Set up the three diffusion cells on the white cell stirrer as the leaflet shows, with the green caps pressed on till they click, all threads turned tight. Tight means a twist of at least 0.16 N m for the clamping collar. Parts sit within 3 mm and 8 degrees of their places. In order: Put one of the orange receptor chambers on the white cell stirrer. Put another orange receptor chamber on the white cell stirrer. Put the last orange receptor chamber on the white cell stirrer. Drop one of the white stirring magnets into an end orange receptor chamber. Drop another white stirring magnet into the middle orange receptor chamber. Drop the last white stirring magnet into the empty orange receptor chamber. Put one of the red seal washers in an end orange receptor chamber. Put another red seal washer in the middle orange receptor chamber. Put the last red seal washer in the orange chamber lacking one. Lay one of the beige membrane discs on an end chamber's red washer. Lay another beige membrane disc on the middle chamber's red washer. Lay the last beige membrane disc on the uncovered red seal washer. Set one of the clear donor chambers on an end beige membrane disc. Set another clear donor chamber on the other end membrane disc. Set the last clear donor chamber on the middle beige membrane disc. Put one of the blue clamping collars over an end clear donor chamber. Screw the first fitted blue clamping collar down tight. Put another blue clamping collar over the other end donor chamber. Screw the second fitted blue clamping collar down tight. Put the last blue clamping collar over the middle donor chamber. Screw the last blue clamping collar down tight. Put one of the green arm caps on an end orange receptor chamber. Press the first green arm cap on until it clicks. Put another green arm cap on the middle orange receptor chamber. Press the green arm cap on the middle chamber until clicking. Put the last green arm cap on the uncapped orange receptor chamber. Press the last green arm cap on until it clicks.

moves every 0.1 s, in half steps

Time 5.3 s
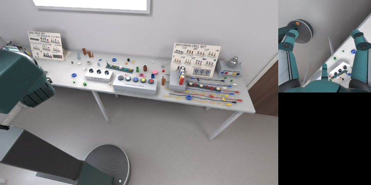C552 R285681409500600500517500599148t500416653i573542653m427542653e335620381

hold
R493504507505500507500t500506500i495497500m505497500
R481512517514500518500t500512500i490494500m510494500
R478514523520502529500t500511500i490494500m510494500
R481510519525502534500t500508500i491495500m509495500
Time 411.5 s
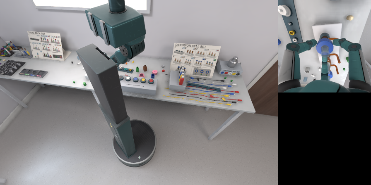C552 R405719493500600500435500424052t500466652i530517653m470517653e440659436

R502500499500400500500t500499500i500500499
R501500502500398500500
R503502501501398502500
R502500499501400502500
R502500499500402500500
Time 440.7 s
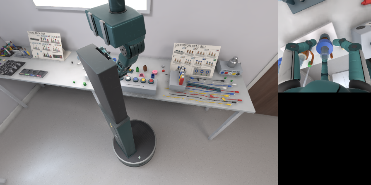C552 R405719493500600500540500408052t500465652i530517653m470517652e455671428

R502500499500510500500t500504500i495497500m504498500
R500500500500544500500t500504500m504498500
R500500500500580500500t500504500i495497500m504497500
R498500501500598500500t500503499i495497498m505497498
R498500501500602500500t500510497i485492494m515492494
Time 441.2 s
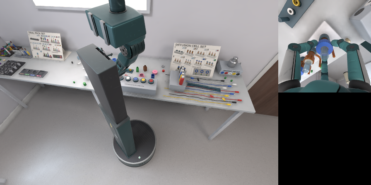C552 R406720493500600499494499400044t500469652i526515653m473516653e450669429

R498498501500604500500t500518493i476486488m524486488
R498498501502606499500t500520492i474485486m526485487
R497498502502606499500m526485486
R498498504500604500500m525486487
R499498503500598500500
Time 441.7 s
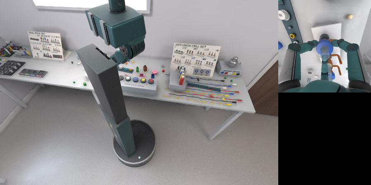C552 R405720493500600500419500442042t500470652i527515653m476514652e438657437

R500498500497592499500m523487489
R500498500500572500500i471483485m520489490
R502498499500542500500i473484486m520489490
hold
R503498498i472483485m519490490
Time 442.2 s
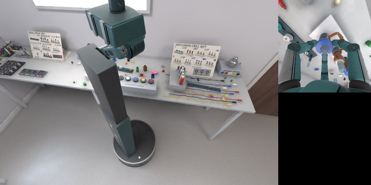C552 R405720494500600500401500485042t500469652i527515653m478513651e432642446

hold
R503498498500492500500t500512496i484490494m511494496
R503498498500466500500t500501500i498499500m501499500
R503498498500456500500t500499500i501500500m499500500
R505498497500472500500t500499500i501501500m499501500
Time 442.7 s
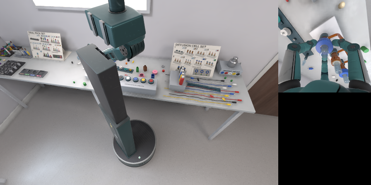C552 R405719493500600500406500466045t500467653i528516653m477513651e435649442

Rt500499499i501501499m498501499
Rt500498500i501501500m498501500
Rt500497500i502501500m498501500
Rt500498500i502501500m498501500
R500500500t500500499
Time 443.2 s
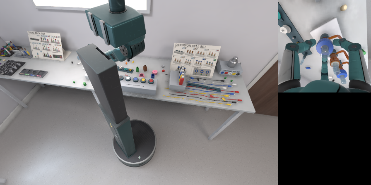C552 R405719493500600500407500462051t500464653i530518653m474515651e435651441

R497500499t500501500
hold
hold
Rm499500500
Rm497502501
R501498502t500498500i501501500m496502501
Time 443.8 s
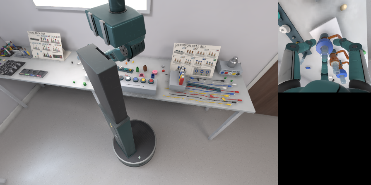C552 R405719493500600500407500463052t500465653i531518653m472516651e435650441

R513480506t500495500i503502500m494504501
R527462514500504500500
R551460525
R571468538500500500500
R588478547
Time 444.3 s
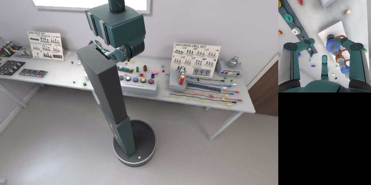C552 R414712498500600500407500464062t500460653i534520653m466519652e441655442

R594484550500498500500
R597486550500498500500
R595486551500498500500
R594486550500498500500
R594488550
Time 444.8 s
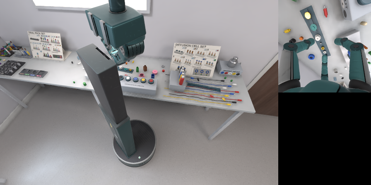C552 R439708511500600500408499462062t500460653i534520653m466519652e454658447

R596488549502498499500
R595486551502496499500
R595486551500496500500
R595486551500496500500
R595484551502496499500
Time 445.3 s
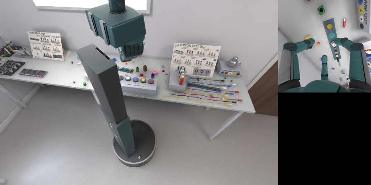C552 R464705524499600499409499459062t500460653i534520653m466519652e466656455

R593486548502494499500
R587486545502494499500
R577488541500494500500
R563490534
R550492528502496499500
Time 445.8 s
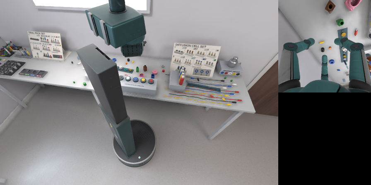C552 R485702536499600499411499455062t500460653i534520653m466519652e476648463

R528496515
R510498505
hold
hold
B501500502
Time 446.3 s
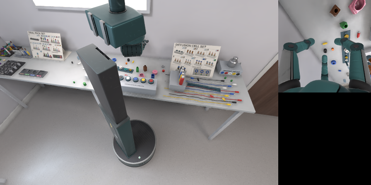C552 R489701538500600500411500454062t500460653i534520653m466519652e478647464

B506500511
B513500524
B521501538
R500502504 B527501550
B533502560
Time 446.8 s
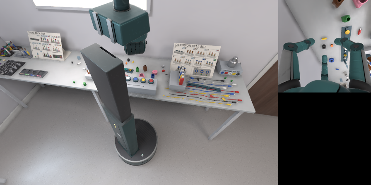C552 R479701544500600500416500446062t500460653i534520653m466519652e476647469

B537502568
R498502501 B541503574
B543503579
B543503580
B543503579
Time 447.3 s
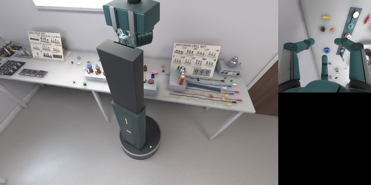C552 R449701556500600500434500425062t500460653i534520653m466519652e466647484

B542503576
B539503570
B534502562
B528502551
B522501540
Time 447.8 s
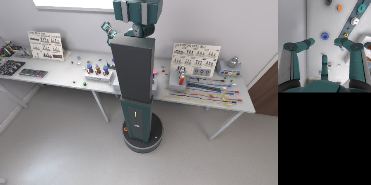C552 R420702561500600500453500412062t500460653i534520653m466519652e454647494

R500496496 B516501528
R502496498 B508501514
R504498500
hold
hold
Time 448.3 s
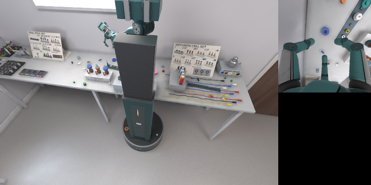C552 R415701561500600500458500409062t500460653i534520653m466519652e451647496

hold
hold
hold
hold
hold
